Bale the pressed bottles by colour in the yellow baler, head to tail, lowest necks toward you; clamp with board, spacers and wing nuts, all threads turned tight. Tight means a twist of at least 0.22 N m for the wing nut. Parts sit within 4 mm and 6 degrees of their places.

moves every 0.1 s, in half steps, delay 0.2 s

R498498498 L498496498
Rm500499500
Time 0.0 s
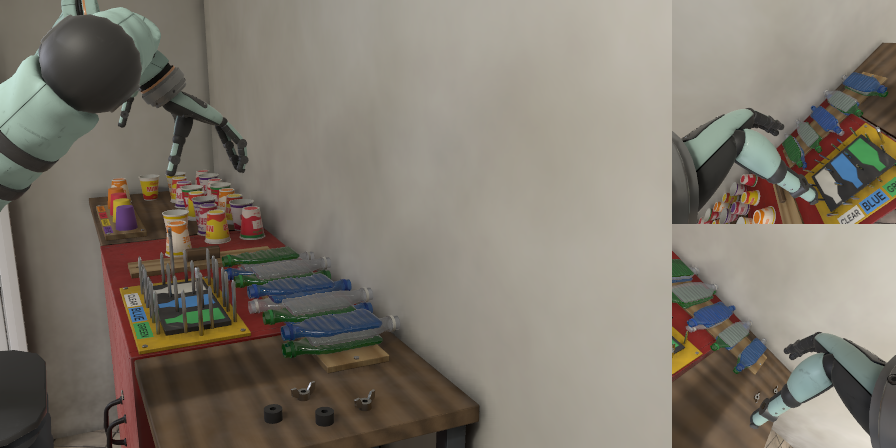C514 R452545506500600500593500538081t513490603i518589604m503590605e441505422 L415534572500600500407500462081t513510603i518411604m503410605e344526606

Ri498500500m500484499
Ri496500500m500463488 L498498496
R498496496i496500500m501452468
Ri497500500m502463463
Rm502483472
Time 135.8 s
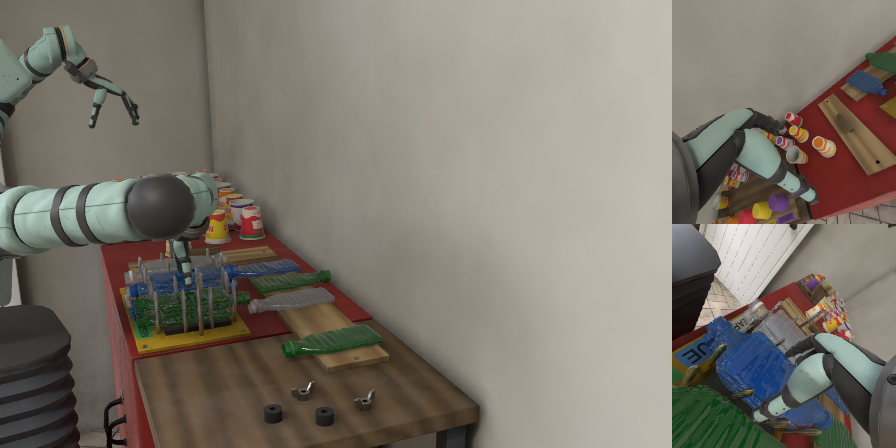C514 R424610578500600500463500593056t513493604i513586605m506536559e439554485 L371543658500600500416500446081t513510603i518411604m503410605e293532679

R500492496
R500482496
R498468498
R498442502
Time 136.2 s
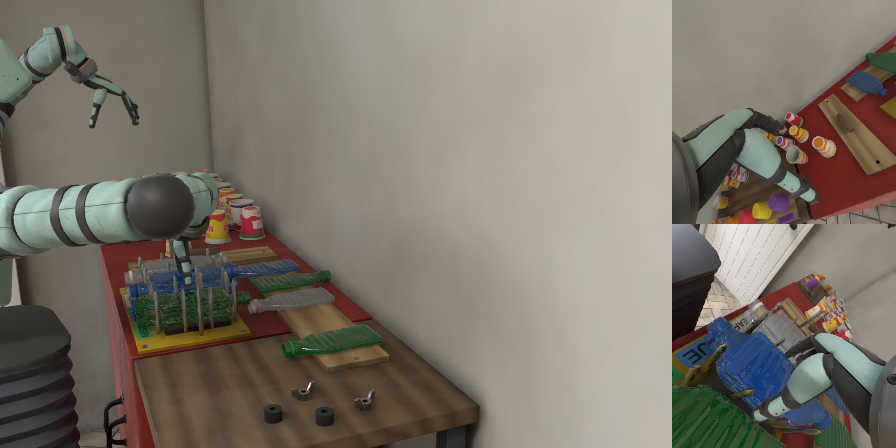C514 R424608577500600500463500593054t513494604i513585605m506536562e438554484 L371543658500600500416500446081t513510603i518411604m503410605e293532679

R506422506
R535422522
R568434540
R591464553
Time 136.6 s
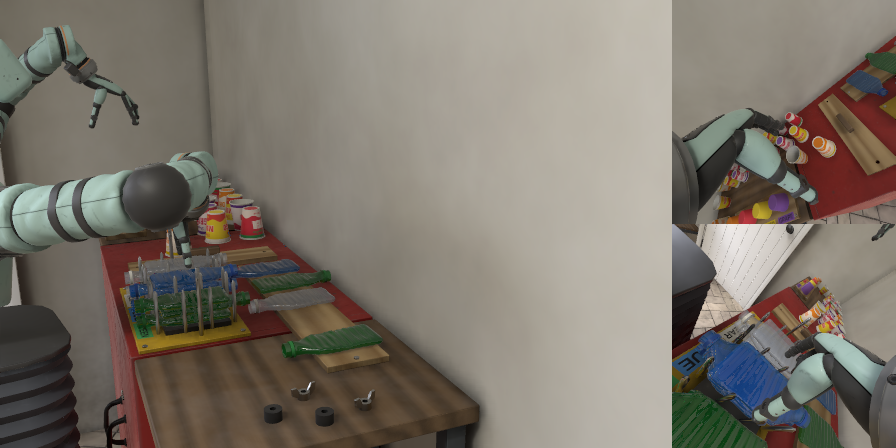C514 R426596579500600500463500593054t513494604i513585605m506537562e438549486 L371543658500600500416500446081t513510603i518411604m503410605e293532679

R605492560
R611504562
R611510562
R601532558
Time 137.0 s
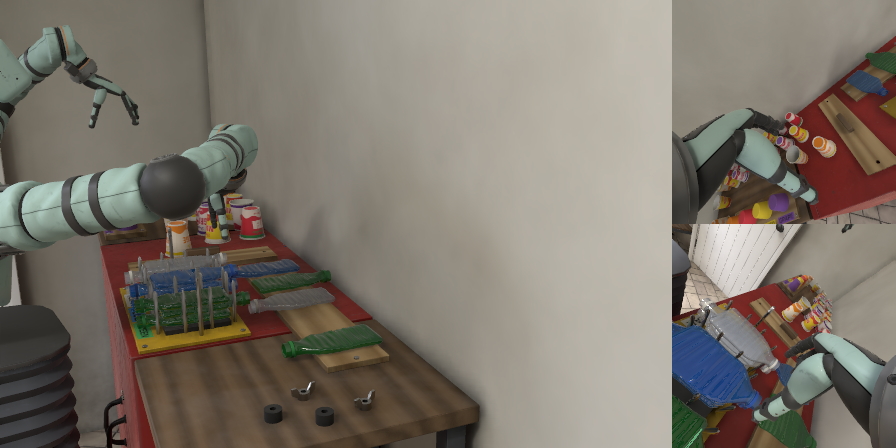C514 R450590593499600500463500593054t513494604i513585605m506537562e443551502 L372543658500600500416500446081t513510603i518411604m503410605e293532679

R587558549
R558576531
R527580514
R510562503
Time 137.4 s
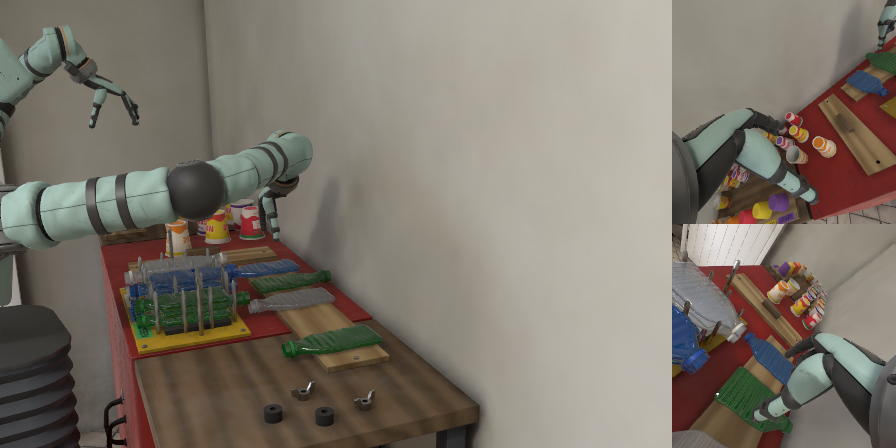C514 R469601603499600500463500593054t513494604i513585605m506537562e445558519 L371543659500600500416500446081t513510603i518411604m503410605e293532679

R502538498
R498518498
hold
hold
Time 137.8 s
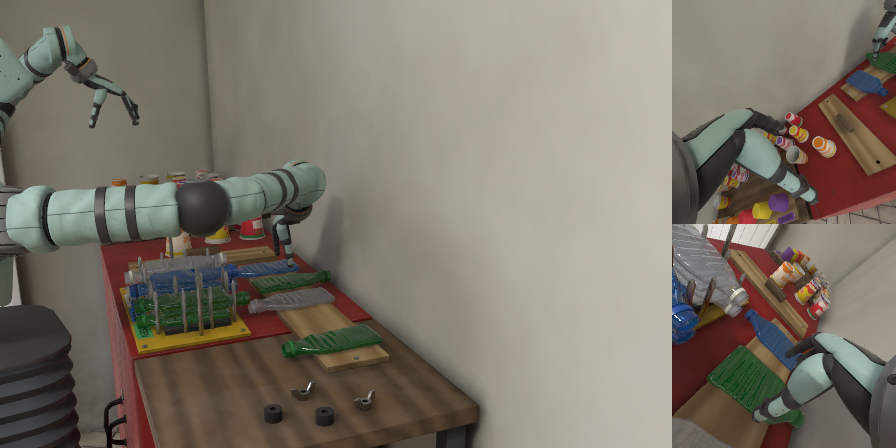C514 R471611604500600500463500593054t513494604i513585605m506537562e445564521 L371543658500600500416500446081t513510603i518411604m503410605e293532678

hold
hold
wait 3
R498506498t500499500i500501500
R498518498t500496499i500503499
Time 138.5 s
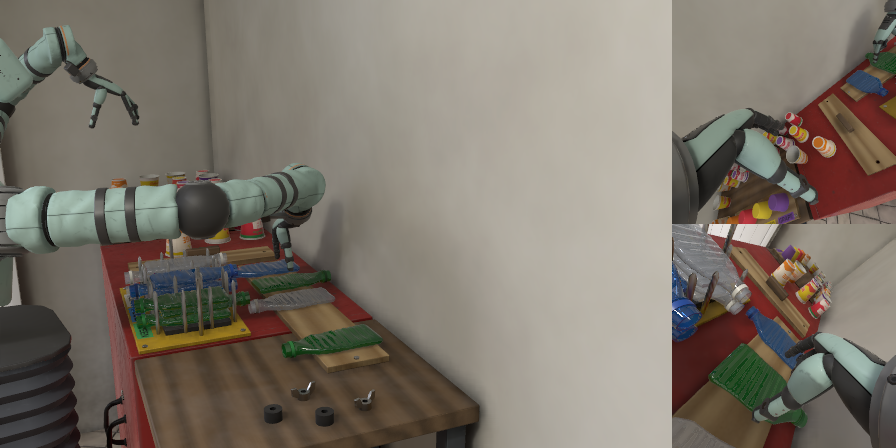C514 R471611604500600500463500593054t513494604i513585605m506537562e445564520 L371543658500600500416500446081t513510603i518411604m503410605e293532679

R498534498
R496544498500498500500
R496538498t500499500i500501500
R498524498
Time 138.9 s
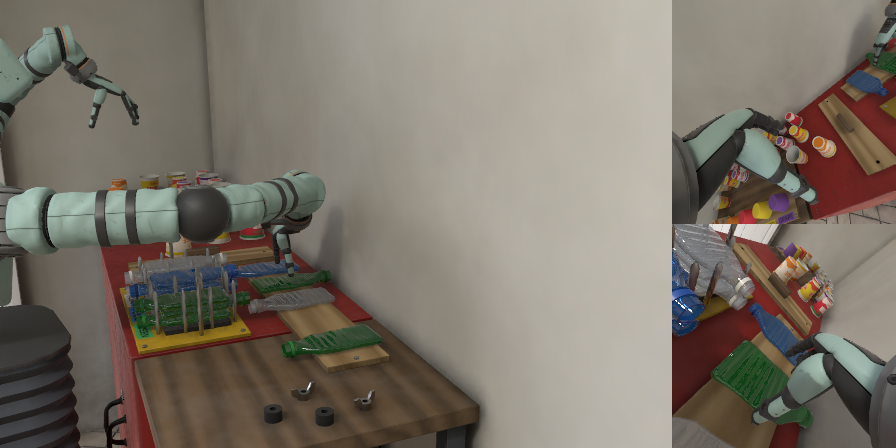C514 R470617604500600500463500593059t513491604i513587604m506537562e445568521 L371543658500600500416500446081t513510603i518411604m503410605e293532679

R498510498
hold
hold
hold
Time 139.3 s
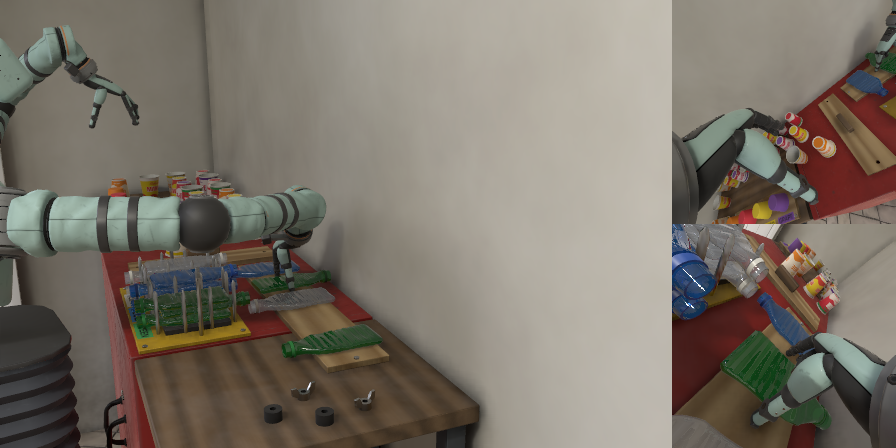C514 R470622604500600500462500593060t512490603i513588604m506537562e445570521 L371543658500600500416500446081t513510603i518411604m503410605e293532679

hold
Rt500502501i500494501
Rt500505501i500492501
Ri500492501
Rt500506500i500494500
Rt500505500i500495500
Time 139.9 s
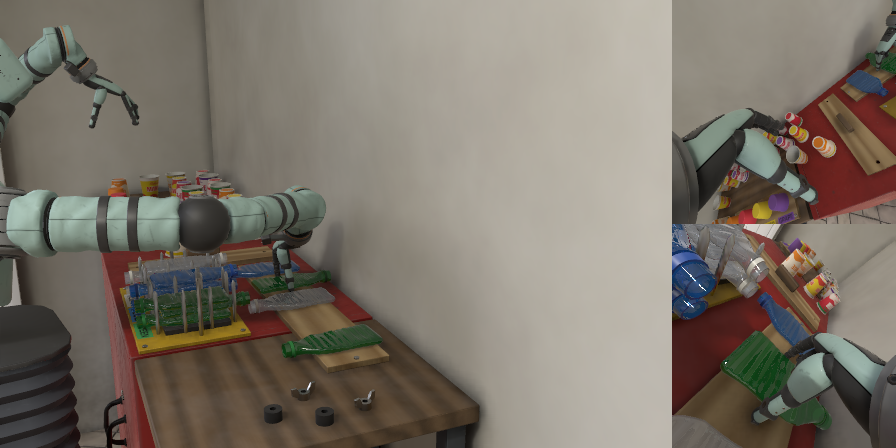C514 R470622604500600500462500593051t513495604i513580605m506537562e445570521 L371543658500600500416500446081t513510603i518411604m503410605e293532679

Rt500502500i500498500
Rt500506502i500494501m500500499
Rt500508502i500492501m500500497
R498494500
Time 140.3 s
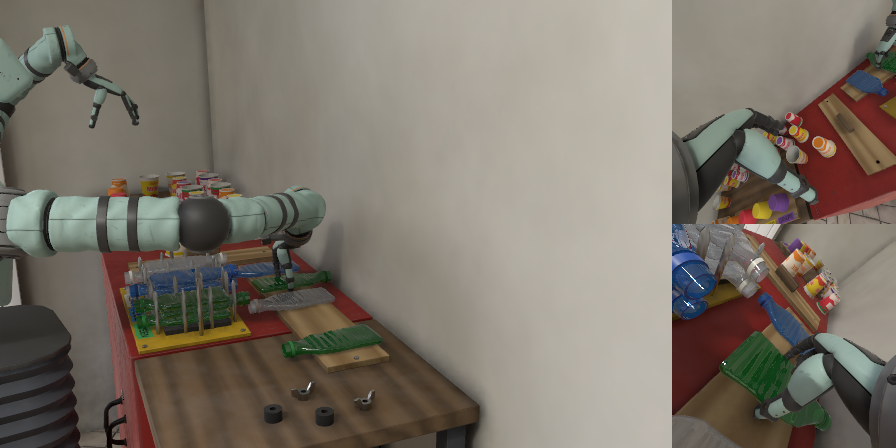C514 R470622604500600500462500593049t513496604i513579605m506537562e445570521 L371543658500600500416500446081t513510603i518411604m503410605e293532679

R498484500t500509501i500491501m500500497
R498470498m500500497
R498442498
R496418496m500500497
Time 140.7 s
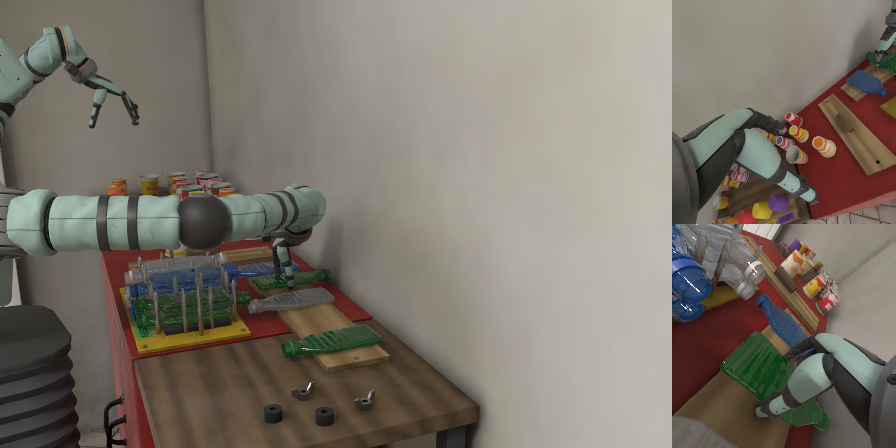C514 R470618604500600500462500593047t513498605i512577606m506537558e445568521 L371543658500600500416500446081t513510603i518411604m503410605e293532679

R492398492
R485390483
R464400458m500500498
R444420433
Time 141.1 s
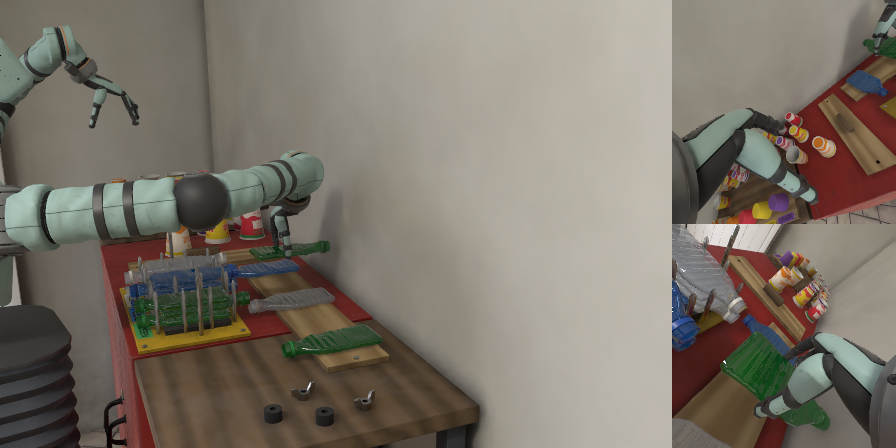C514 R469599603500600500463500593046t513498605i512577606m506537555e445557518 L371543658500600500416500446081t513510603i518411604m503410605e293532679

R431450412
R421478402500500502500m500501498e480478391
R417492399e468482388
R415498399
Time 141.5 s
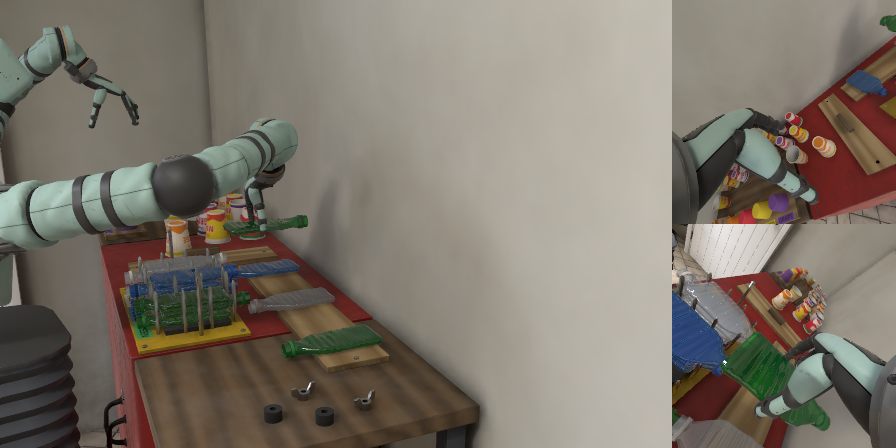C514 R452587583501600501463500593047t513498605i512577606m506537553e441549496 L371543658500600500416500446081t513510603i518411604m503410605e293532679

R415502401
R421508406
R440530429
R460552454
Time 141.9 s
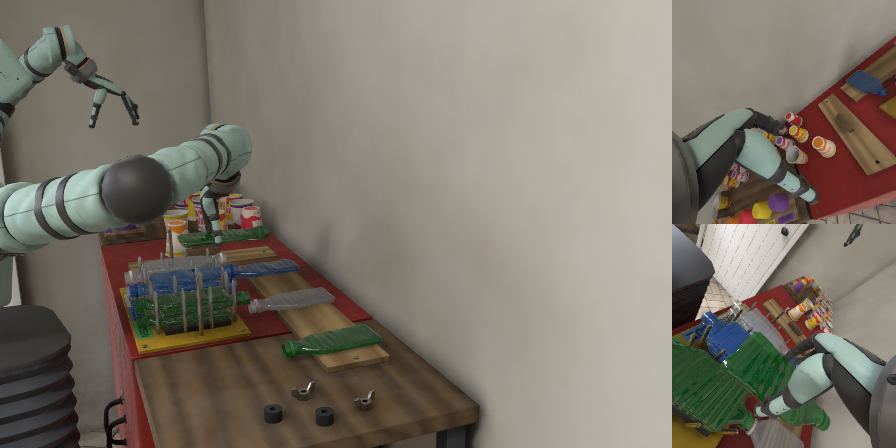C514 R435589562501600501463500593047t513498605i512577606m506538552e430546472 L371543658500600500416500446081t513510603i518411604m503410605e293532679

R481550477498500502500
R494534494
R498514500
R498502500
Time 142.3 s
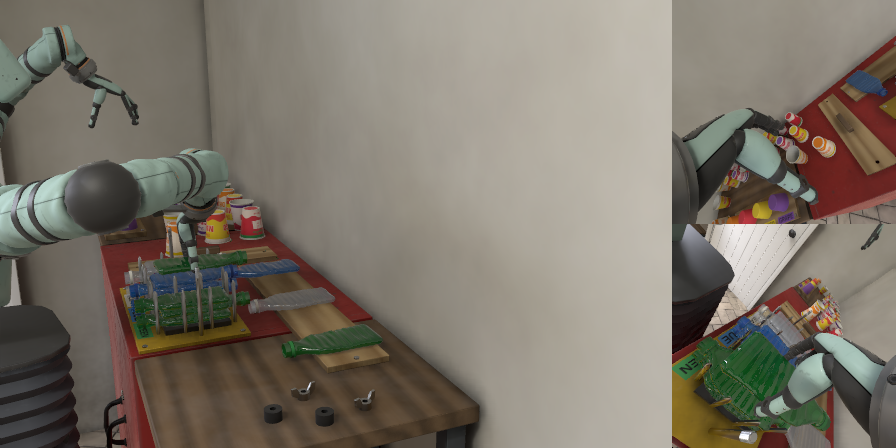C514 R432598558500600500463500593047t513498605i512577606m506538552e426547467 L372543658500600500416500446081t513510603i518411604m503410605e293532679

hold
hold
hold
hold
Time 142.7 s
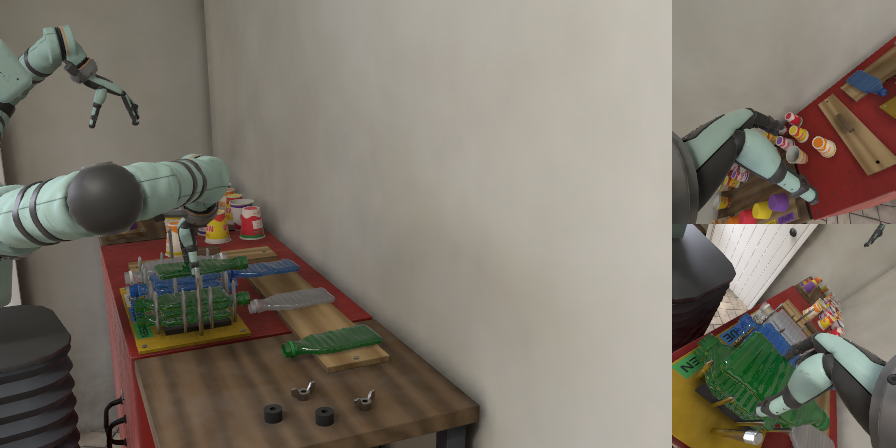C514 R432599558500600500463500593047t513498605i512577606m506538552e426547467 L371543658500600500416500446081t513510603i518411604m503410605e293532679

hold
R498508500
R500520500
R502532500
R502540502
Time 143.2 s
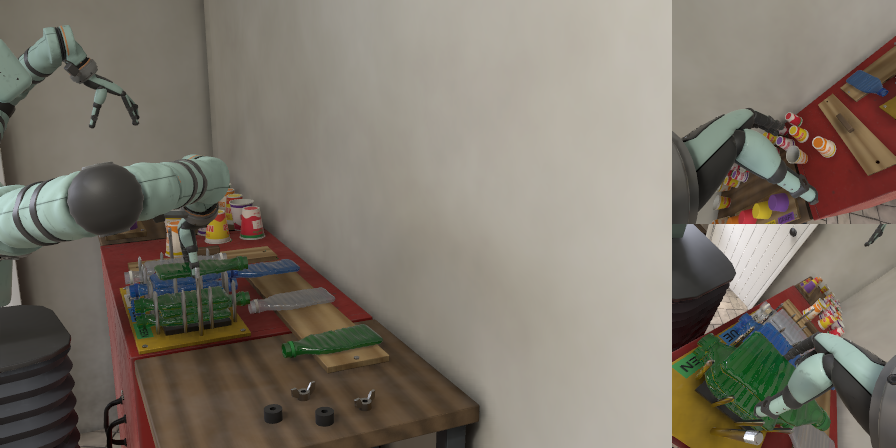C514 R432600558500600500463500593047t513498605i512577606m506538552e427548467 L371543658500600500416500446081t513510603i518411604m503410605e293532679

R502536502
R500524502
R496510500t499508501i502491501
hold
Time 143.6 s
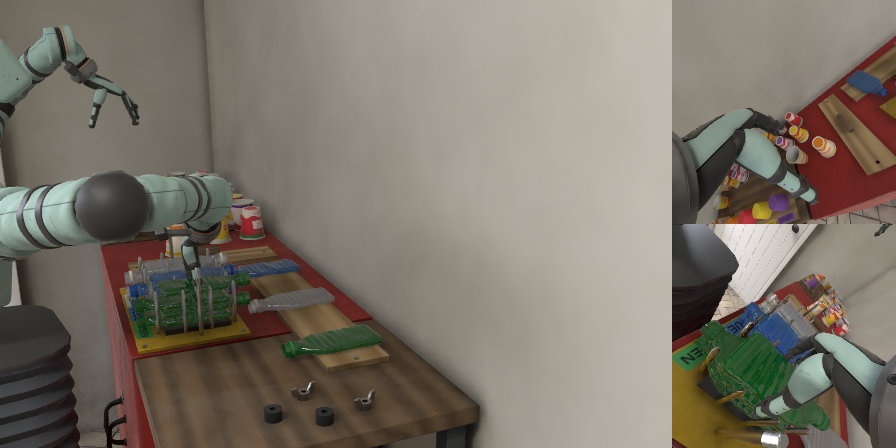C514 R433609559500600500463500593047t513498605i512577606m506538552e429551468 L371543658500600500416500446081t513510603i518411604m503410605e293532679

hold
hold
R500498500t500506500i499494500
R500500500t500502500i499498500
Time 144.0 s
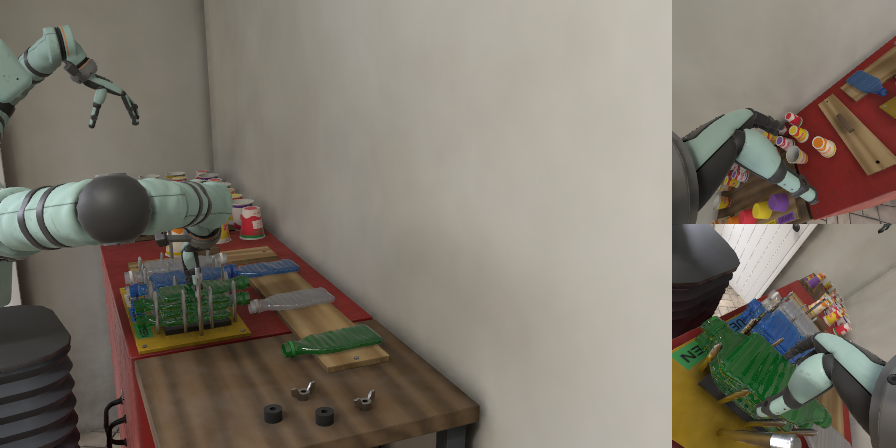C514 R433609558500600500463500593047t512498605i514577606m506538552e428551468 L371543658500600500416500446081t513510603i518411604m503410605e293532679

Rt500499500i500501500
hold
Rt500498500i500502500
Rt500498500i500502500
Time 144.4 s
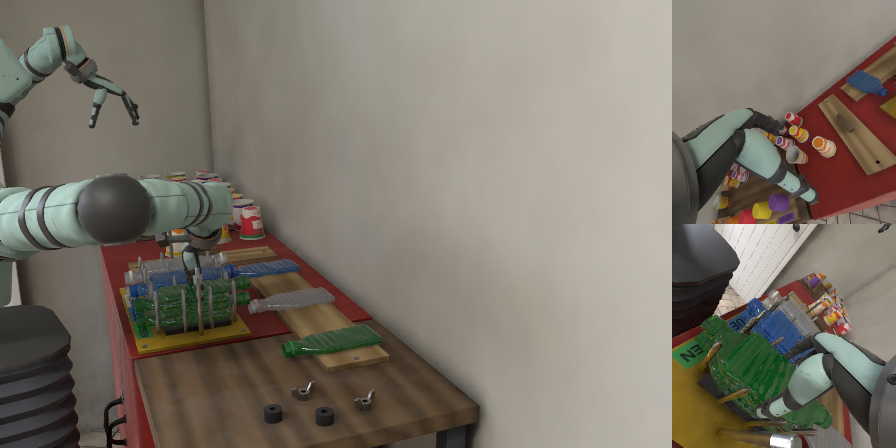C514 R433610559500600500463500593049t512496604i513579606m506538552e429551468 L371543658500600500416500446081t513510603i518411604m503410605e293532679

Rt500496499i500506499m500500502
Rt501496499i500506499m500499505
Rm500498506
Rt501499500i499503500m500499506
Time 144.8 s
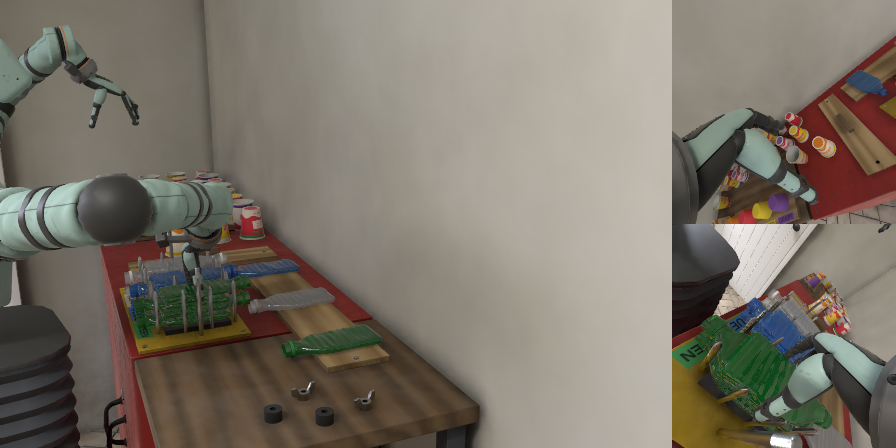C514 R433610559500600500463500593056t512492604i513585605m506537555e429551468 L371543658500600500416500446081t513510603i518411604m503410605e293532679

Rm500500505
hold
Rm500500502
R498496498
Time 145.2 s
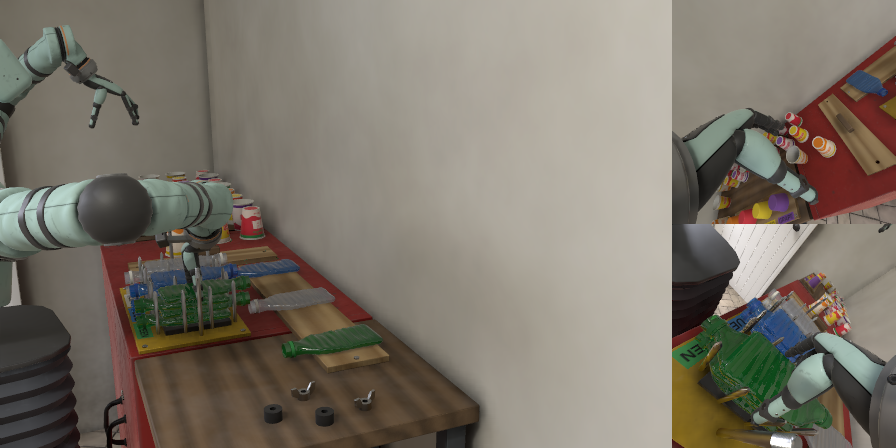C514 R433610559500600500463500593057t512492604i513585605m506536561e429551468 L371543658500600500416500446081t513510603i518411604m503410605e293532679

R498492496m500500501
R498482496
R498468500
R498444502
R506424504
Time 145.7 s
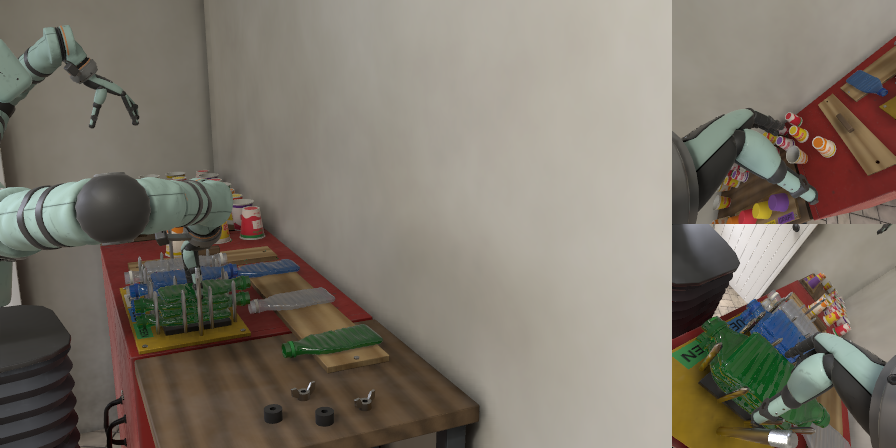C514 R433607558500600500463500593057t512492604i513585605m506536562e428550468 L371543658500600500416500446081t513510603i518411604m503410605e293532679

R535420516
R568432532e530490546
R596462543e543502564
R610492548
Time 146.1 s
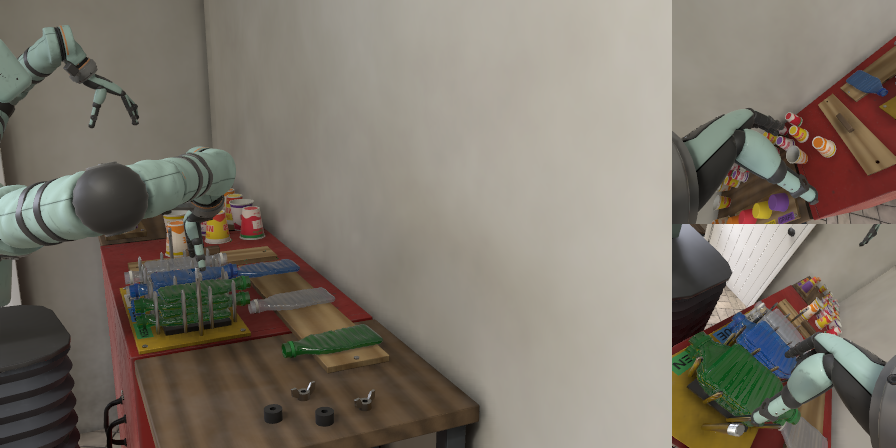C514 R438592561500600500463500593057t512492604i513585605m506536562e430547472 L371543658500600500416500446081t513510603i518411604m503410605e293532679

R615506550
R613512550
R604534546
R588558537
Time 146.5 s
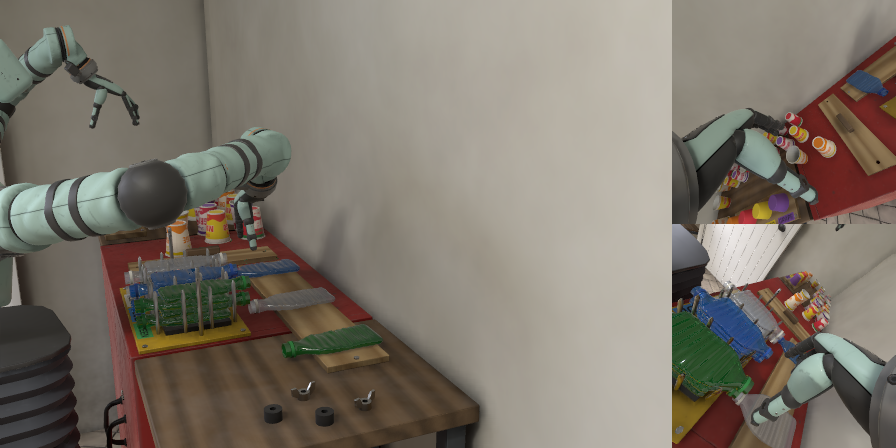C514 R466591573499600500463500593057t512492604i513585605m506536562e440551490 L372543658500600500416500446081t513510603i518411604m503410605e293532679

R559574523
R529580512
R510562503
R500536498
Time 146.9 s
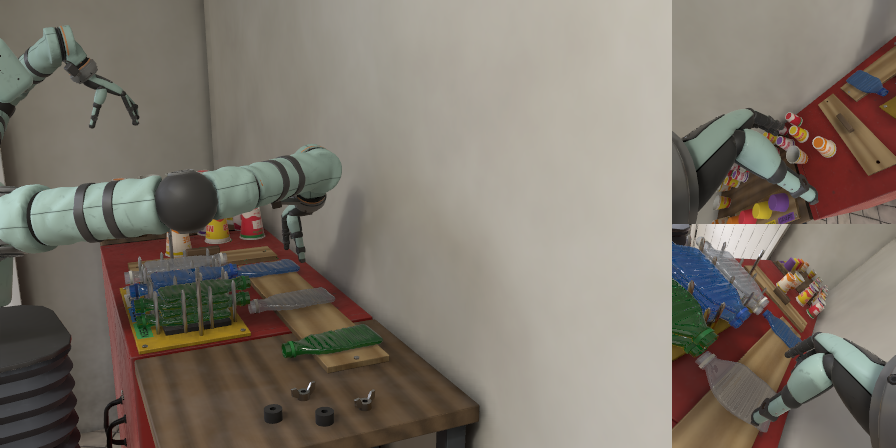C514 R480606579499600500463500593057t512492604i513585605m506536562e444559503 L371543658500600500416500446081t513510603i518411604m503410605e293532679

R498516498
hold
hold
hold
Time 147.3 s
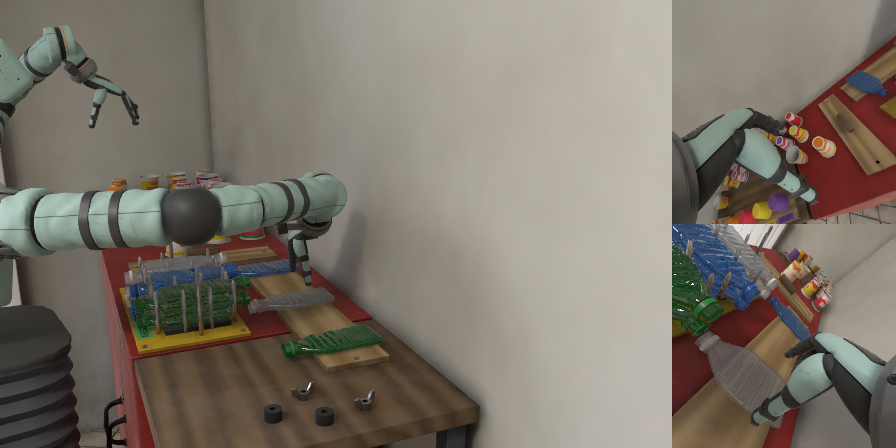C514 R481611579500600500463500593057t512492604i513585605m506536562e445562503 L371543658500600500416500446081t513510603i518411604m503410605e293532679

hold
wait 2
R496486498t500501501i500501500
R496472498
R494448498
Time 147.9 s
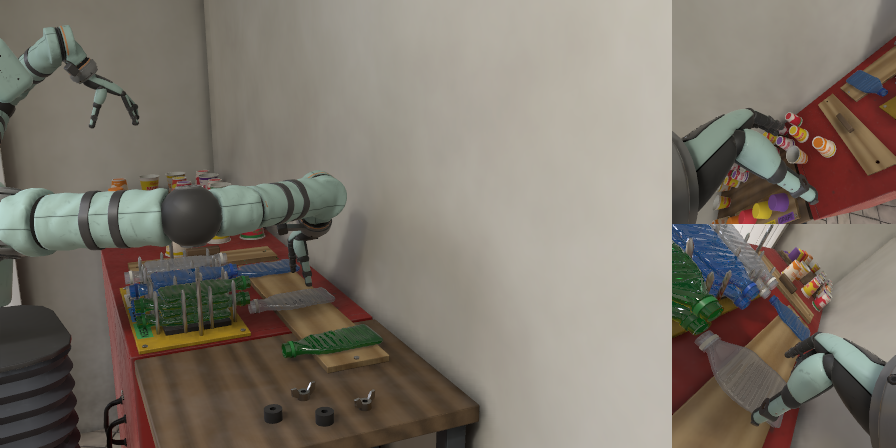C514 R481610579500600500463500593057t512492604i513585605m506536562e445562503 L371543658500600500416500446081t513510603i518411604m503410605e293532679

R486428495
R465416484
R441414473
R416436461502498500500
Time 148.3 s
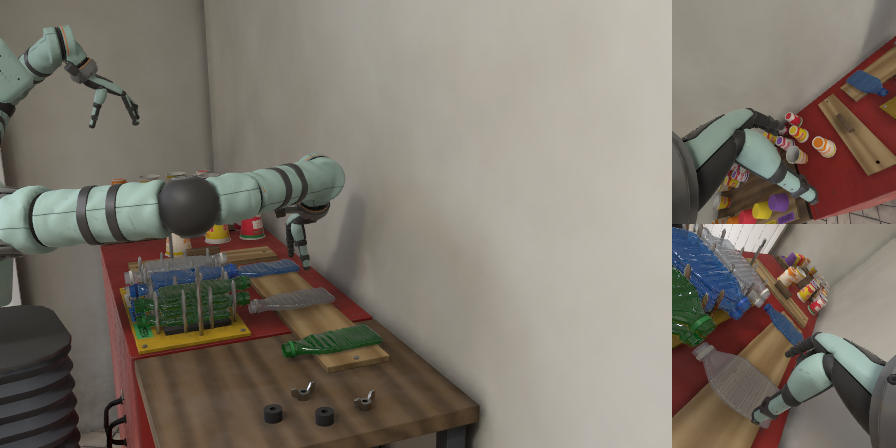C514 R478598578500600500463500593056t513493604i513586605m506536562e443555500 L371543658500600500416500446081t513510603i518411604m503410605e293532679

R396466452502496502500
R391486450
R389496450500496502500
R389502450e456478431
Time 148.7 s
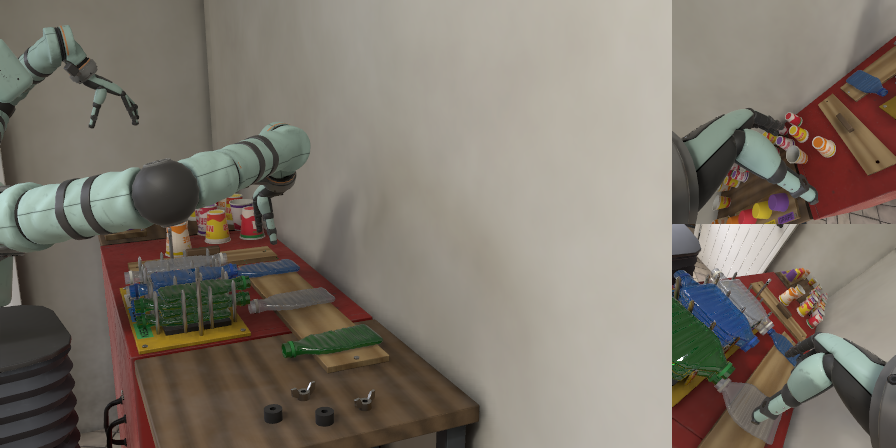C514 R459587570501600501462500592056t513493604i513586605m506536562e437549482 L371543658500600500416500446081t513510603i518411604m503410605e293532679

R394510454
R422532466498498504500
R453550479
R478546491500498502500
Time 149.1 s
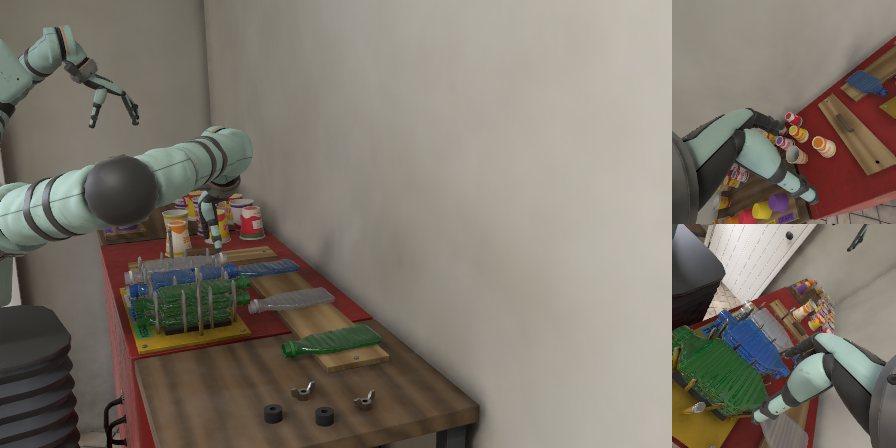C514 R437589560501600501461500592056t513493604i513586605m506536562e427546469 L371543658500600500416500446081t513510603i518411604m503410605e293532679

R494530496
R498514498
hold
hold
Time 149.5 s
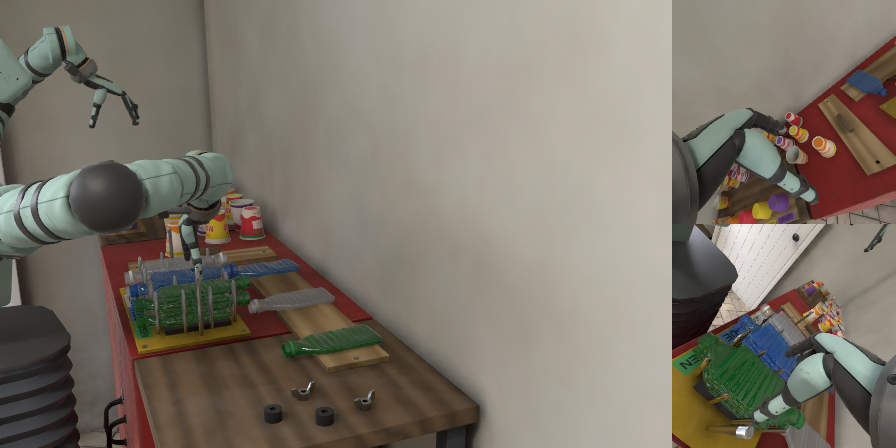C514 R433599558500600500460500592056t513493604i513586605m506536562e427547467 L372543658500600500416500446081t513510603i518411604m503410605e293532679

hold
hold
hold
hold
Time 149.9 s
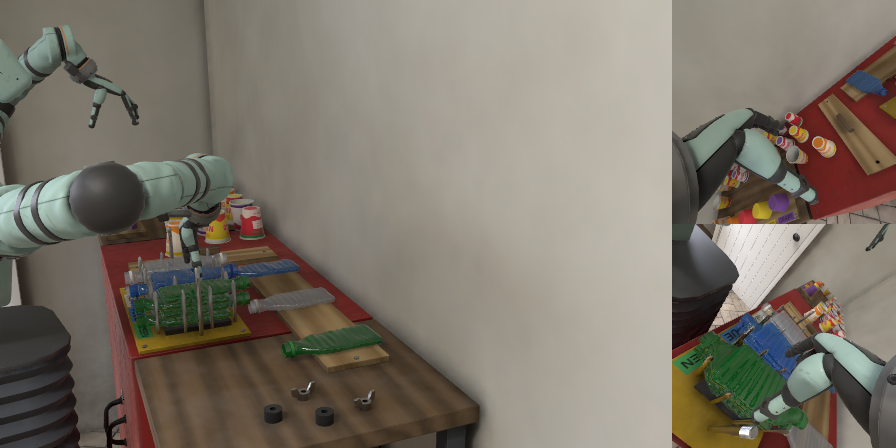C514 R433598558500600500460500591056t513493604i513586605m506536562e427547467 L371543658500600500416500446081t513510603i518411604m503410605e293532679

hold
hold
R498508500
R498522500
R500536500
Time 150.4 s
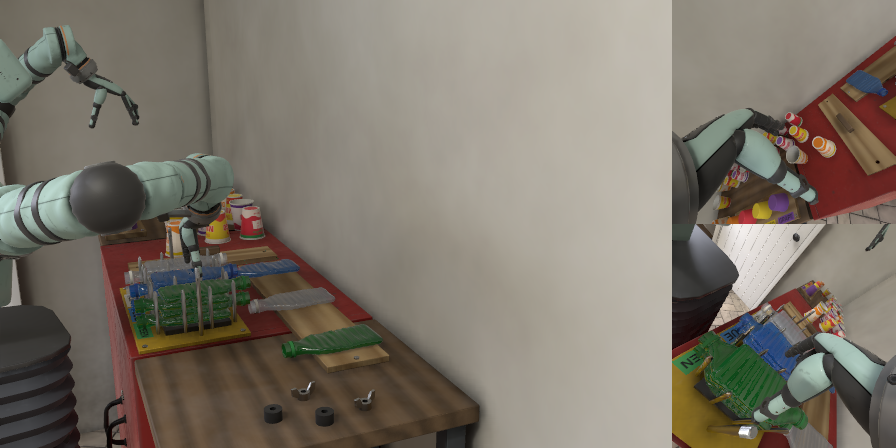C514 R433600558500600500460500591056t513493604i513586605m506536562e427548468 L371543658500600500416500446081t513510603i518411604m503410605e293532679

R500542498
R500536500
R498522502
R496508502
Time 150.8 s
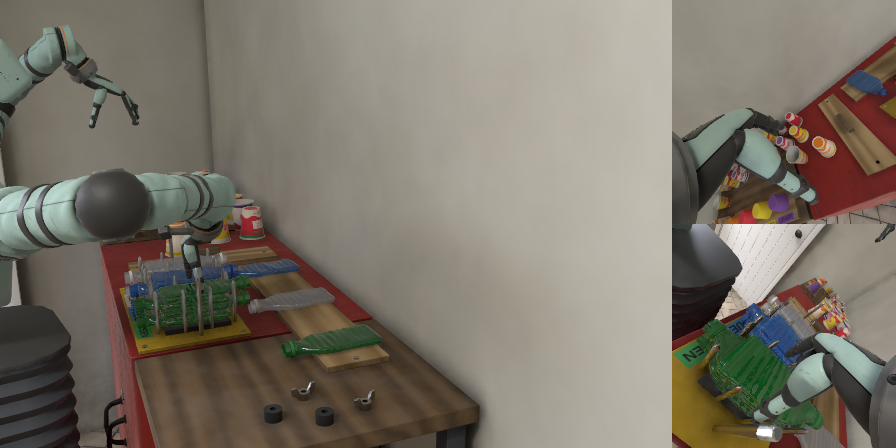C514 R433608558500600500460500591056t513493604i513586605m506536562e429550468 L371543658500600500416500446081t513510603i518411604m503410605e293532679

R496500500
hold
hold
Rt500503500i500497500
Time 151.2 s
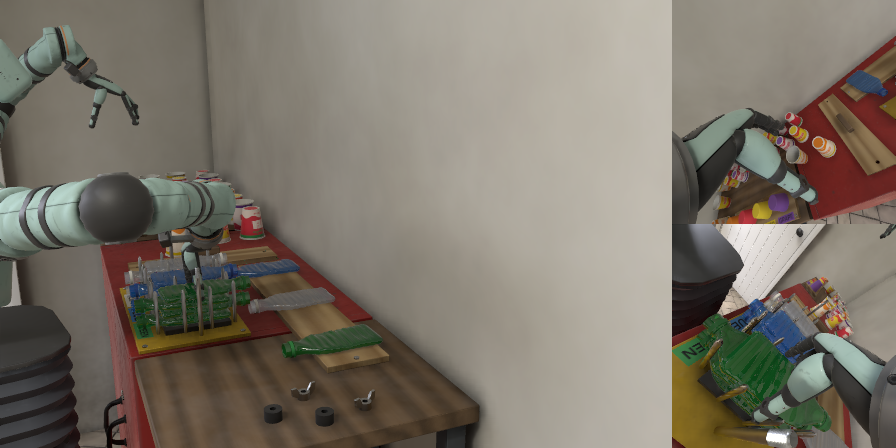C514 R433610559500600500460500591056t513493604i513586605m506536562e429551469 L371543658500600500416500446081t513510603i518411604m503410605e293532679

Rt500506500i500494500
hold
Rt500505500i500495500
Rt500502501
Rt500506501i500493501m500500498
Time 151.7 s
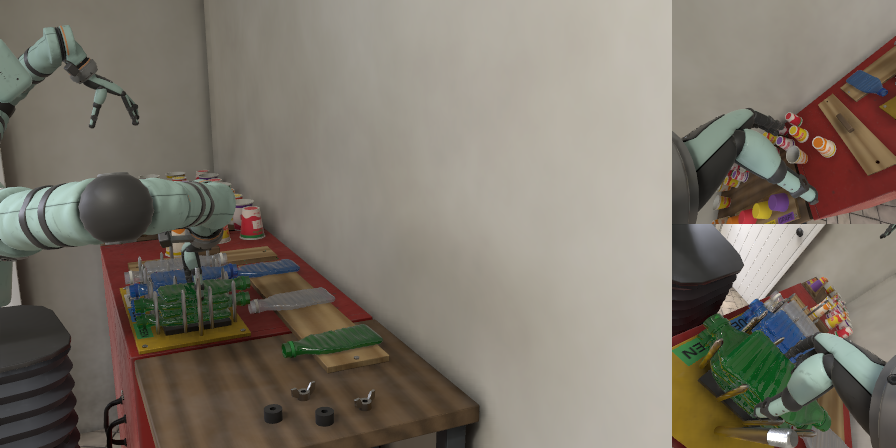C514 R433610559500600500460500591048t513498604i513581605m506536562e429551469 L371543658500600500416500446081t513510603i518411604m503410605e293532679

Rt500509501i500491501m500500497
R498496500500502500500
R496494498500504500500t500510501i500491501m500500497
R494496496500504500500t500509501m500500497
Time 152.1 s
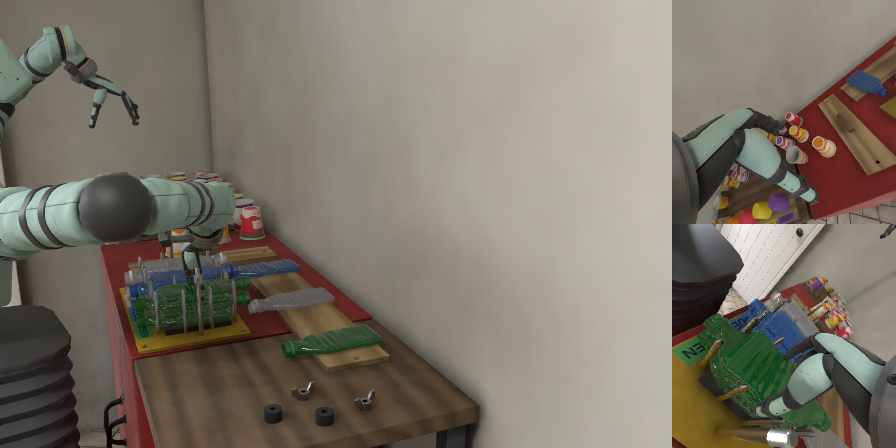C514 R433609559500600500461500592046t513499605i512579605m506536560e429551469 L371543658500600500416500446081t513510603i518411604m503410605e293532679

R492498498500506500500
R494498498
Ri501491501m500500497
hold
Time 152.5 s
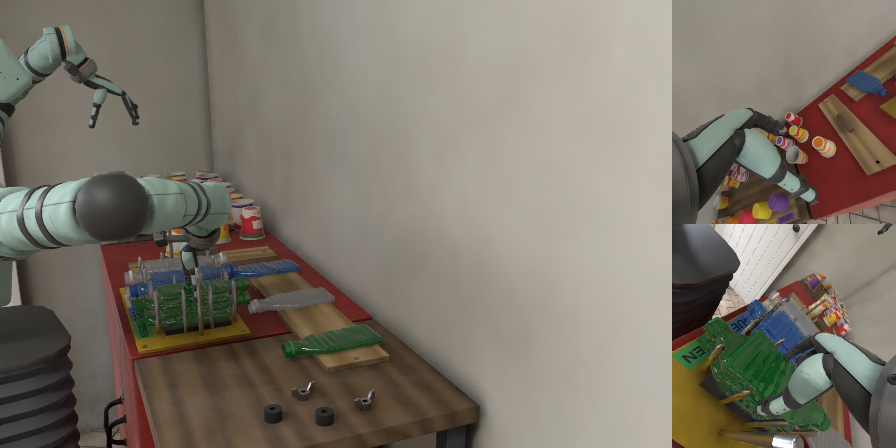C514 R432609558500600500463500593045t512500605i512579605m506536557e428550468 L371543658500600500416500446081t513510603i518411604m503410605e293532679

hold
Rt500504500i500496500m499500500
R498498500t500501500i499500500m500500502
Rt500499500i499501500
Rt500498500i500502500
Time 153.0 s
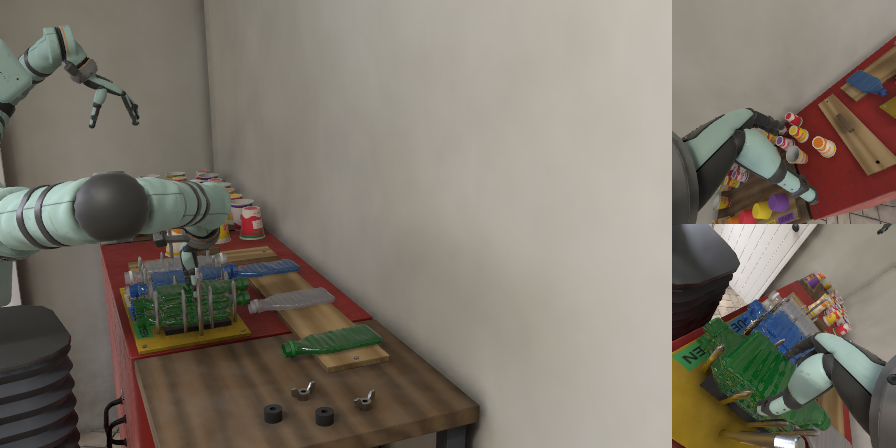C514 R432609558500600500463500593046t512499605i513579605m505536555e428550468 L371543658500600500416500446081t513510603i518411604m503410605e293532679

Rt500498500i500502500
Rt500498500i500502500
Rt500495500i500505500m500500502
Rt500496500m500500504
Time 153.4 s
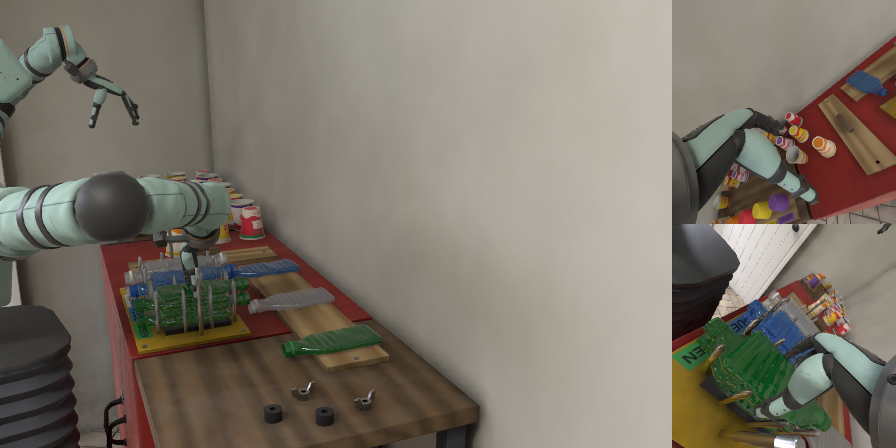C514 R432609558500600500463500593051t512496605i512583605m506536556e428550468 L371543658500600500416500446081t513510603i518411604m503410605e293532679

Rm500500505
hold
hold
hold
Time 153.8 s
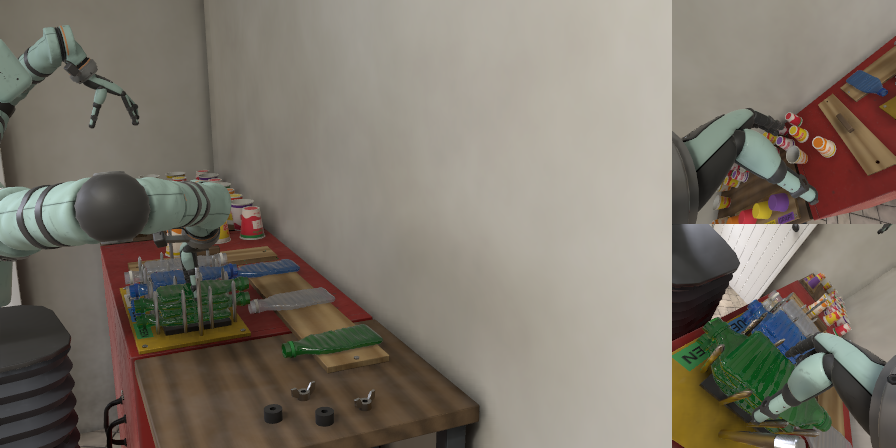C514 R432609558500600500463500593056t512493604i512586605m506536561e428550468 L371543658500600500416500446081t513510603i518411604m503410605e293532679

Rm500500501
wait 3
R498496498t500501500i500499500
R498492496
R498482496
R498468498
R500444502
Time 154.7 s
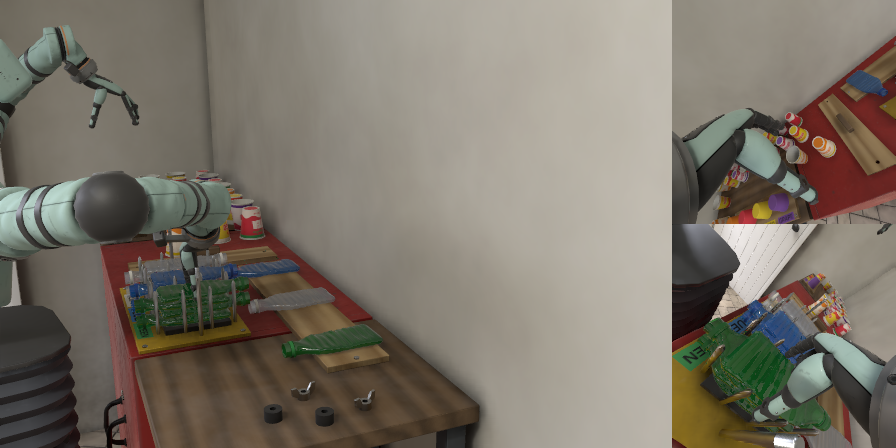C514 R432608558500600500463500593054t512494604i512585605m506536562e427550467 L371543658500600500416500446081t513510603i518411604m503410605e293532679

R506424504
R537422518
R572434534
R598464545500498500500
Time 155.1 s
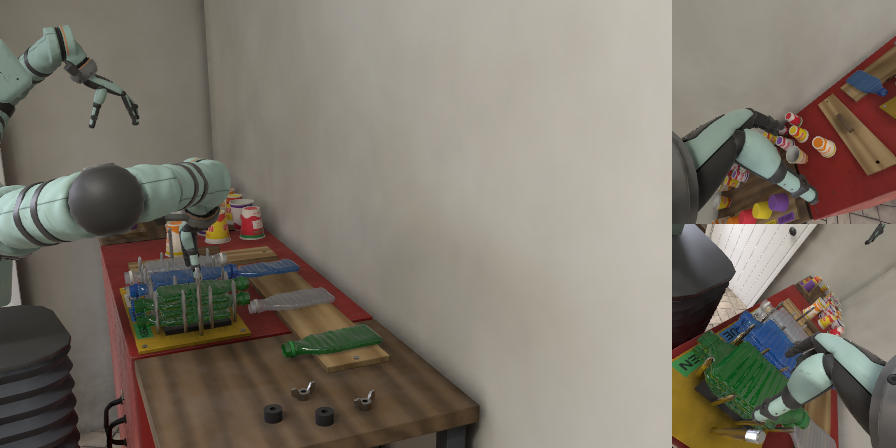C514 R436594560500600500463500593054t512494604i512585605m506536562e428547469 L371543658500600500416500446081t513510603i518411604m503410605e293532679

R611492550e548514577
R615504550e544514582
R614510548
R604532546500498496500
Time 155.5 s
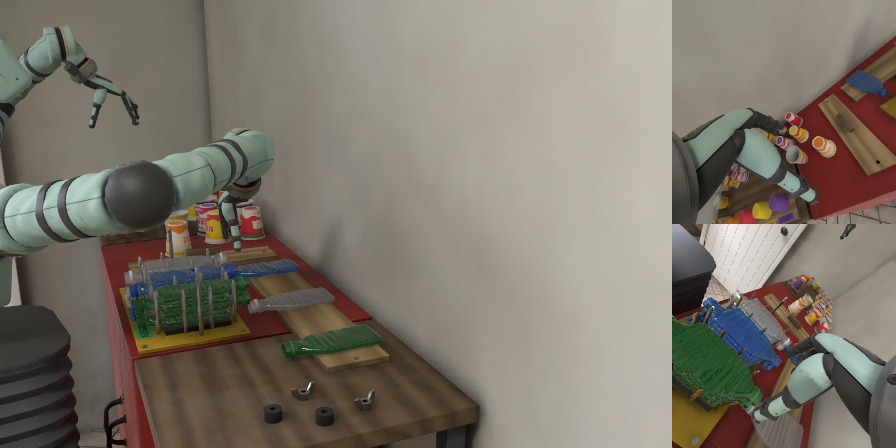C514 R460590570499600500462500593054t512494604i512585605m506536562e438550485 L372543658500600500416500446081t513510603i518411604m503410605e293532679

R590558539
R561576525
R529580512
R510562503
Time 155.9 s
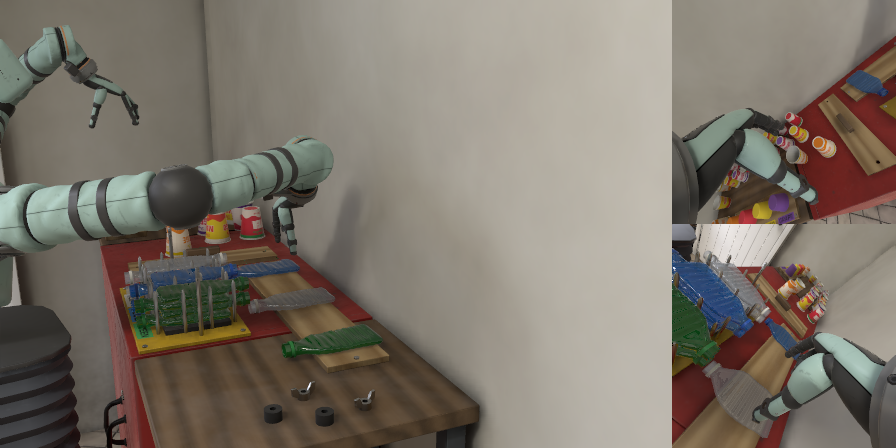C514 R478599578499600500461500592054t512494604i512585605m506536562e444557502 L371543658500600500416500446081t513510603i518411604m503410605e293532679

R502538498
R498516498
hold
R498498498500500500500
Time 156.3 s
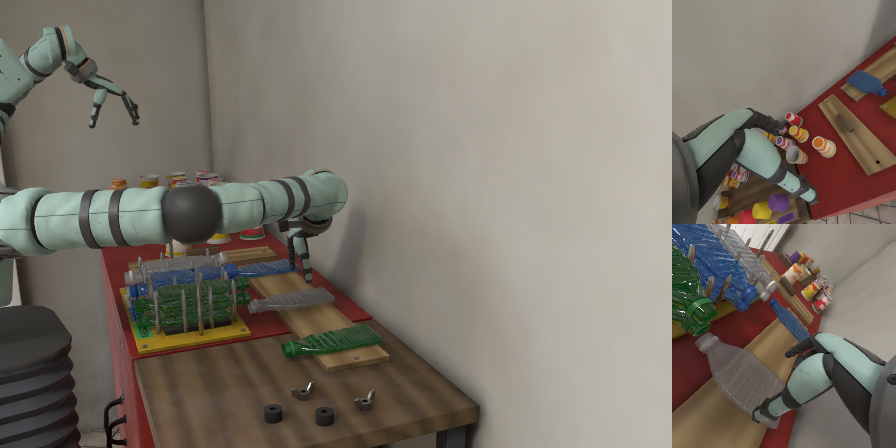C514 R481611579500600500461500592054t512494604i512585605m506536562e445562504 L371543658500600500416500446081t513510603i518411604m503410605e293532679

hold
hold
hold
hold
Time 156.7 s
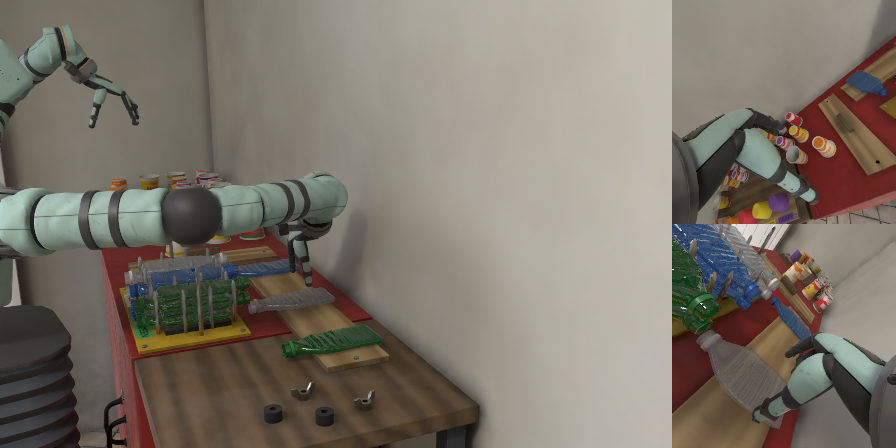C514 R481611579500600500461500592054t512494604i512585605m506536562e445562504 L371543658500600500416500446081t513510603i518411604m503410605e293532679

R496506500t500496499i500503499
R496518500
R498534498
R498544498500498500500
R496538500
